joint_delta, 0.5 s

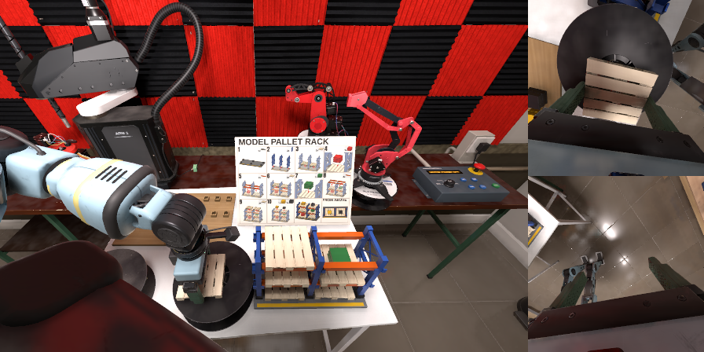R joints 111 87 -66 127 -77 107 -138, 338 -409 313, 0 -1 -100, 0 -100 1, 110. L joints 118 66 -119 138 71 -72 15, 317 275 96, 0 0 -100, -86 -50 0, 99. Torso joints 430. Base. Head 27 40. Camera 177 39 600, 68 35 -64, 45 -89 0

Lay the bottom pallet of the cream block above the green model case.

R505500504500504504501500 L637443587497703421504490 T498 B500500500
